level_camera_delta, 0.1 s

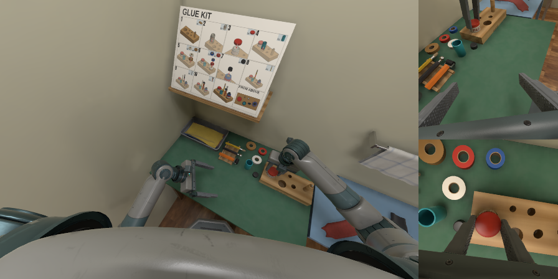R 346 725 312, 6 99 11, 88 0 -48, 51. L 17 681 240, 76 65 7, 10 0 -100, 127. Base. Head 6 54. Camera 799, 0 81 58, 100 0 0

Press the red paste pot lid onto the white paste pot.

R499499499499500500491 L500500500 B500500500
